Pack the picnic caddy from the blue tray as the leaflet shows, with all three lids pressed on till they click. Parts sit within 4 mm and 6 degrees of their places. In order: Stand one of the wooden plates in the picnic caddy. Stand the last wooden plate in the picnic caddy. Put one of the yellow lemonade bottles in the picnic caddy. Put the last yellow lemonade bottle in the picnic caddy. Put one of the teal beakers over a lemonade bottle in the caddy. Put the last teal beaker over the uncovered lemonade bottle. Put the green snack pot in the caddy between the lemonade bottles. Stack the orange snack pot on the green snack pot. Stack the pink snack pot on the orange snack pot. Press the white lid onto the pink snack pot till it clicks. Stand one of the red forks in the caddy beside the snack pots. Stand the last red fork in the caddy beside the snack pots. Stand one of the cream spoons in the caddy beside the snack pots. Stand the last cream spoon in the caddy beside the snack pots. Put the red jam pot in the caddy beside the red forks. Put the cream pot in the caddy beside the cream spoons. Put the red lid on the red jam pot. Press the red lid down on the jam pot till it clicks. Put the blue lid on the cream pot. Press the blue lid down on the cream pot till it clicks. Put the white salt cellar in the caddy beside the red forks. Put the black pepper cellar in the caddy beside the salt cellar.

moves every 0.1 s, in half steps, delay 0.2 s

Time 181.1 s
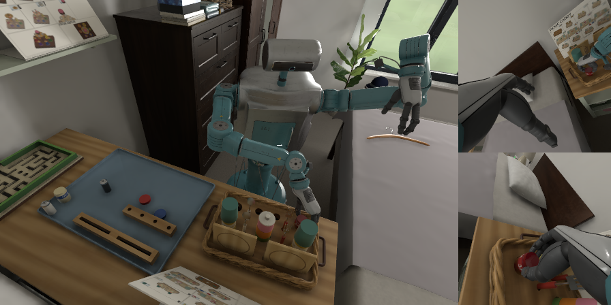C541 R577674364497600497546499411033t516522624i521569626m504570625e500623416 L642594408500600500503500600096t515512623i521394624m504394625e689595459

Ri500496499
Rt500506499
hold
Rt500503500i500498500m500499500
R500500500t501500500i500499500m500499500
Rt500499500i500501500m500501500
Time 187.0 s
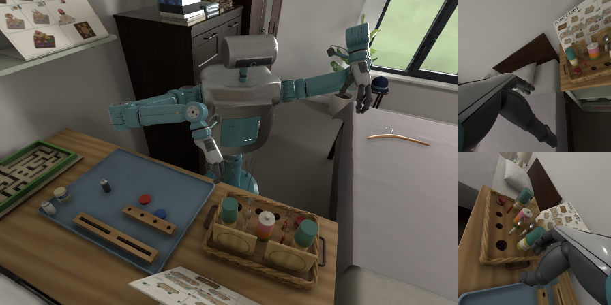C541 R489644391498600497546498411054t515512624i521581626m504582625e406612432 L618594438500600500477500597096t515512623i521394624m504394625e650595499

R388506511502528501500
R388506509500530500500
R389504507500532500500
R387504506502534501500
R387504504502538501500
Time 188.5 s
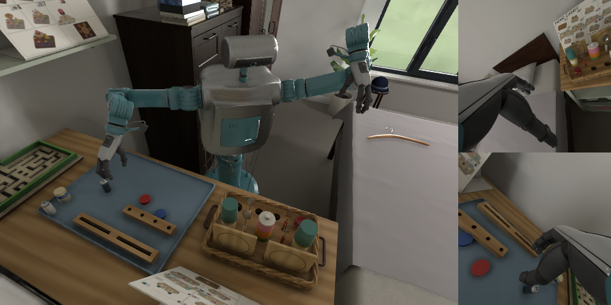C541 R402648394499600501452500412054t515512624i521581626m504582625e387622480 L618594438500600500476500597096t515512623i521394624m504394625e650595499

R403504494499540502500e500502494
R401502494499540502500
R401508494500538500500
R400510491498538499500
R396520492497538501500
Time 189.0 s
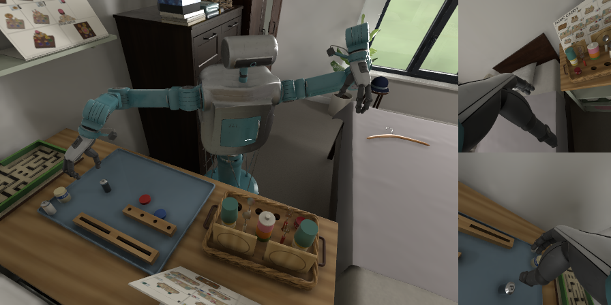C541 R376649393500600501424501435054t515512624i521581626m504582625e387622478 L618594438500600500476500597096t515512623i521394624m504394625e650595499

R397532493499536502500
R410552492499530502500
R427566492499524502500
R455566496499514502500
R480556498
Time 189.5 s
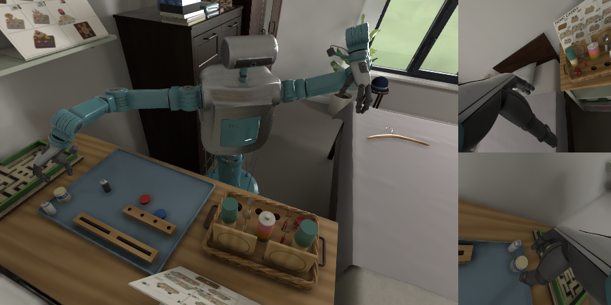C541 R350658391501600501407501462054t515512624i521581626m504582625e388620470 L618594438500600500476500597096t515512623i521394624m504394625e650595499

R494534498
hold
hold
R500500500500502500500
R500500500
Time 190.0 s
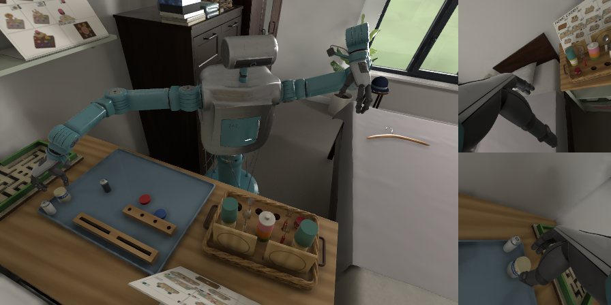C541 R345668390500600500406500466054t515512624i521581626m504582625e388621470 L618594438500600500476500597096t515512623i521394624m504394625e650595499

R501500498500500500500
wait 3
R503500499
hold
R500500500
hold
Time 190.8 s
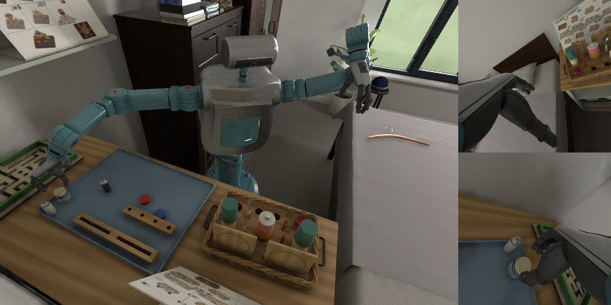C541 R346668390500600500406500467054t515512624i521581626m504582625e388621469 L618594438500600500476500597096t515512623i521394624m504394625e650595499

hold
R499520502t500506500i500494500m500494500
R497538501t500512500i500489500m500489500
R497542501t501506500i500497500m500499500
R499536502t502518497i499489498m500495499
R499522502t500502500i500496500m500496500
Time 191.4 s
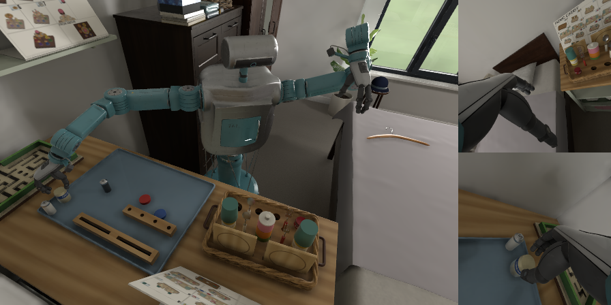C541 R345674390500600500406500467039t515520625i521574626m504574625e388621469 L617594438500600500476500597096t515512623i521394624m504394625e650595499

R500508500t500497500i500497500m500495500
Rt500505499i500496499m500499500
Rt502522495i499488497m500497499
Rt503533489i499482494m500493497
Rt502527491i499484496
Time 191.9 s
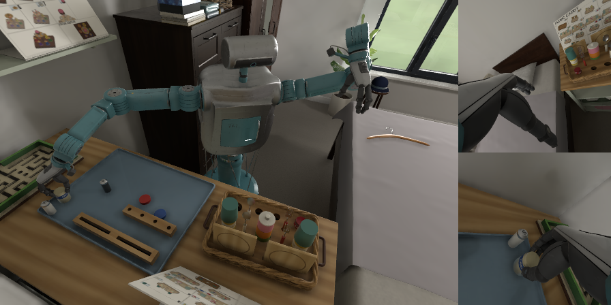C541 R345677390500600500406500467032t516524624i521570625m504572625e388621469 L618594438500600500476500597096t515512623i521394624m504394625e650595499

R500496500t501521494i500485496m500493498
R503482499t501516496i500488497m500494499
R511468499t501512497i500490498m500496499
R536460499500498500500t501509498i499493498m500497499e496504511
R564458497t500506499i499495499m500498500e498506514
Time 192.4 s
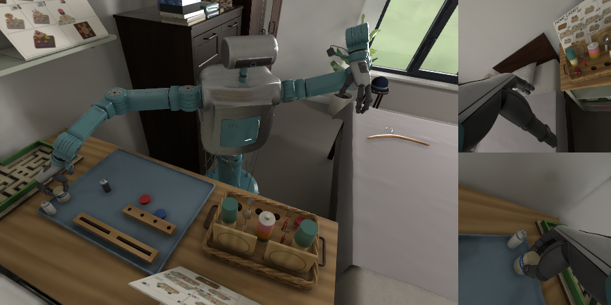C541 R346674390500600500406500466030t516526624i521570625m504572625e388621470 L617594438500600500476500597096t515512623i521394624m504394625e650595499

R588470494500498500500t500504499i500496499m500499500
R603484493500496500500t500504499i500497500
R609490493
R611492493501496498500t501506499
R611492493501494498500t501507499i500495499
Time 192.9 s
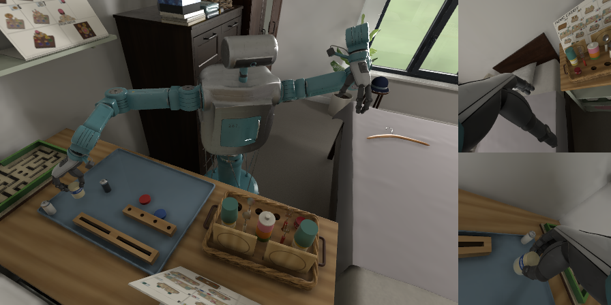C541 R369667389499600500407499464032t515524624i521571626m504572625e388621472 L618594438500600500476500597096t515512623i521394624m504394625e650595499

R611492493
R609492493501496498500t500506499
R609492493501494498500t500505499i500496499
R611492493503494499500
R611492493502494501500t500504499
